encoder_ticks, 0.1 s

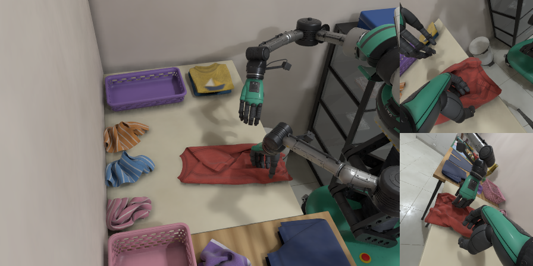R joints 85 60 -65 103 104 -63 -33, 539 -159 873, 3 8 -100, 35 93 8, 30, tips 15 25 124, 21 69 126, 4 69 125, -13 70 122, -28 72 110. L joints 102 28 -93 86 101 -67 -38, 538 19 798, 1 24 -97, 3 97 24, 36, tips 15 -22 124, 21 -73 125, 4 -73 125, -12 -73 121, -28 -75 110. Torso joints 149. Base. Camera 921 792 1772, -14 -71 -69, -98 19 0
3012,2736,1307,3220,3230,1327,1670,30,15,25,124,21,69,126,4,69,125,-13,70,122,-28,72,110,3205,2369,991,3022,3202,1291,1618,36,15,-22,124,21,-73,125,4,-73,125,-12,-73,121,-28,-75,110,149,0,0,2048

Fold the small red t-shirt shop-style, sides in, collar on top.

3012,2736,1307,3220,3230,1327,1670,30,15,24,124,21,69,126,4,69,125,-13,70,122,-28,72,110,3202,2369,990,3021,3201,1293,1618,33,15,-24,124,21,-72,125,4,-73,125,-12,-70,121,-28,-72,110,149,0,0,2048
